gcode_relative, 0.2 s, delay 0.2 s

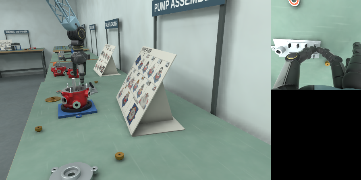R 649 205 54, 1 1 -100, 9 100 1, 1, tips 0 -14 176, 30 119 162, 0 11 178, -30 118 162. Base. Camera 437 -1063 338, 40 87 -28, 90 -42 -2

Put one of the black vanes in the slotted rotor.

G91 G1 X-5.0 Y-5.8 Z15.2 A0.0 B0.0 C0.2 S0.0
M100 (thumb) 0.0 1.9 -0.5
M100 (index) 0.0 -3.7 2.7
M100 (middle) 0.0 -1.4 0.2
M100 (ring) 0.0 -1.6 2.1
